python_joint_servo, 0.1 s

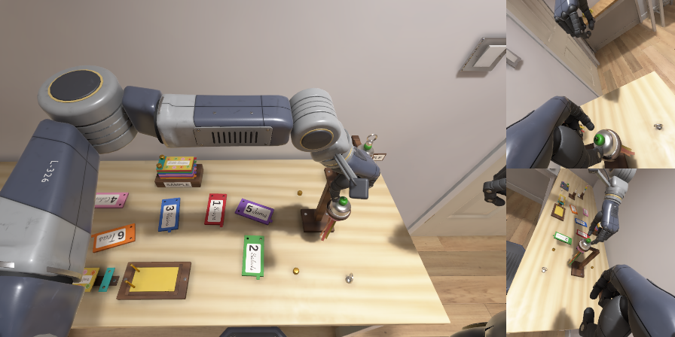R joints 96 81 -62 85 116 -106 -66, 329 -448 295, 0 0 -100, 42 91 0, 6, tips 18 32 106, 18 62 108, 7 43 74, -10 40 66, -21 39 60. L joints -2 98 -93 85 89 -52 15, 390 -198 244, 0 0 -100, -26 97 0, 16, tips 15 -25 125, 15 -69 126, 6 -43 74, -10 -40 66, -21 -39 59. Torso joints 560. Base. Head 0 49. Camera 111 -3 657, 65 0 -76, 0 -100 0
right.servo_j([1.676, 1.415, -1.078, 1.488, 2.020, -1.854, -1.158])
right.gripper.move(0.006)
right.move_thumb(0.018, 0.032, 0.106)
right.move_index(0.018, 0.062, 0.108)
right.move_middle(0.007, 0.043, 0.074)
right.move_ring(-0.010, 0.040, 0.066)
right.move_little(-0.021, 0.039, 0.060)
left.servo_j([-0.042, 1.718, -1.617, 1.485, 1.558, -0.908, 0.269])
left.gripper.move(0.016)
left.move_thumb(0.015, -0.025, 0.125)
left.move_index(0.015, -0.069, 0.126)
left.move_middle(0.006, -0.043, 0.074)
left.move_ring(-0.010, -0.040, 0.066)
left.move_little(-0.021, -0.039, 0.059)
torso.move(0.560)
base.move(0.000, 0.000, 0.000)
head.move(0.000, 0.861)

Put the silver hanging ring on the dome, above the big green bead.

right.servo_j([1.674, 1.419, -1.075, 1.486, 2.023, -1.856, -1.156])
left.servo_j([-0.042, 1.752, -1.585, 1.474, 1.599, -0.943, 0.253])
left.move_thumb(0.015, -0.026, 0.125)
left.move_index(0.015, -0.068, 0.125)
torso.move(0.558)
